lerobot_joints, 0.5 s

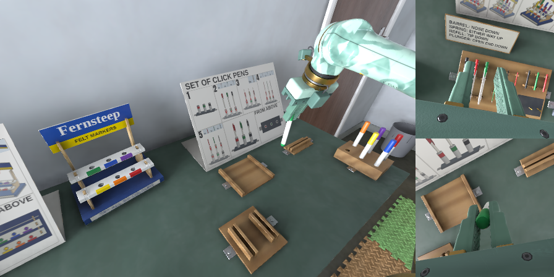R joints 82 92 -50 112 121 -109 68, 464 -501 213, 33 -9 -94, -24 -97 1, 13. L joints 104 100 -64 127 128 -107 63, 416 443 243, 42 0 -91, 0 -100 0, 26. Torso joints 205. Base. Head -33 37. Camera 200 -48 482, 67 -44 -60, -55 -84 0
{"right_j1.pos": 82.3, "right_j2.pos": 92.1, "right_j3.pos": -50.0, "right_j4.pos": 111.9, "right_j5.pos": 120.8, "right_j6.pos": -108.9, "right_j7.pos": 68.5, "right_grip.pos": 12, "left_j1.pos": 104.5, "left_j2.pos": 99.7, "left_j3.pos": -64.3, "left_j4.pos": 127.1, "left_j5.pos": 128.1, "left_j6.pos": -107.3, "left_j7.pos": 62.6, "left_grip.pos": 24, "t1.pos": 205.0, "forward.pos": 0.0, "left.pos": 0.0, "turn_left.pos": 0.0, "pan.pos": -33.4, "tilt.pos": 36.6}

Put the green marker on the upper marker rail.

{"right_j1.pos": 91.9, "right_j2.pos": 72.9, "right_j3.pos": -55.6, "right_j4.pos": 116.1, "right_j5.pos": 122.8, "right_j6.pos": -122.4, "right_j7.pos": 90.4, "right_grip.pos": 0, "left_j1.pos": 104.4, "left_j2.pos": 99.8, "left_j3.pos": -64.4, "left_j4.pos": 127.1, "left_j5.pos": 128.0, "left_j6.pos": -107.1, "left_j7.pos": 62.4, "left_grip.pos": 24, "t1.pos": 205.7, "forward.pos": 0.0, "left.pos": 0.0, "turn_left.pos": 0.0, "pan.pos": -33.2, "tilt.pos": 36.6}
